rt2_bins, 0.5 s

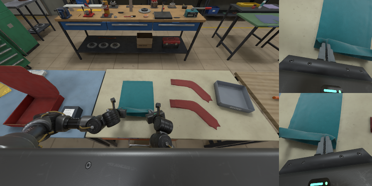R 406 -79 925, 68 20 -71, 29 -96 0, 4. L 416 134 925, 57 -3 -82, -5 -100 0, 4. Base. Head 0 55. Camera 124 -2 1562, 57 0 -82, 0 -100 0

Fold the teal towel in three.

0 198 125 110 115 168 128 153 197 126 111 129 143 128 153 128 128 128 128 128
